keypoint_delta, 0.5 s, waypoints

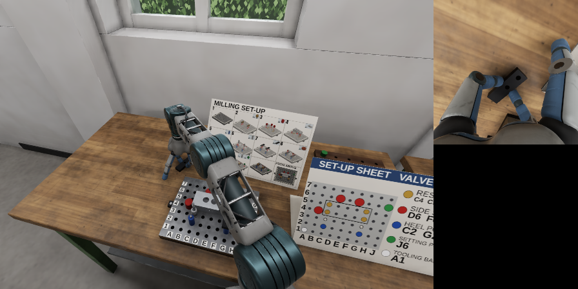R -149 676 604, 0 100 0, 79 0 -61, 22, tips 0 -20 157, 114 0 146, 0 21 157, -114 0 146. Base. Head 14 43. Camera 1553, 0 68 73, 100 0 0

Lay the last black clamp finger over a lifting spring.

R500489499511500492487500511t500514493i488500508m500479489r512500508 B500500500 E499500
